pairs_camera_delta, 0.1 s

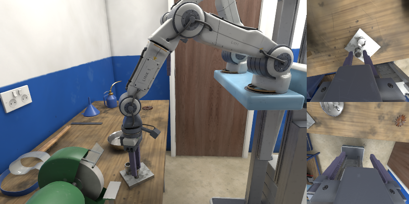R 81 -156 943, 5 95 32, 10 -32 94, 80. L -61 237 650, 5 95 32, 24 -32 92, 31. Camera 1379, -5 -95 -32

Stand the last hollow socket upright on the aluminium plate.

R: position x=+0 y=+0 z=+0 | L: position x=-4 y=-40 z=-1 rotation rx=-0.1 ry=-2.8 rz=-1.0
